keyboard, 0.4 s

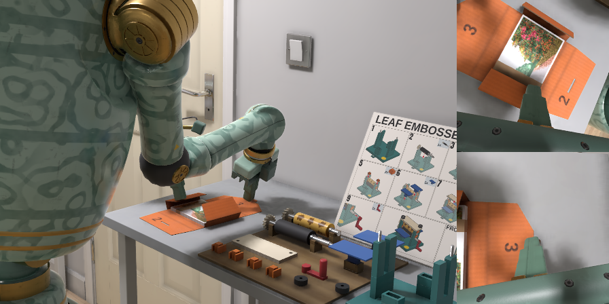R 53 541 1568, -13 91 40, 61 -24 75, 0. L -102 517 1498, 24 94 -26, -58 -7 -81, 0. Camera 558, 0 27 96, 100 -1 0

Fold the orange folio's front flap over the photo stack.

R> d1 r4 L> a33 r24 s18
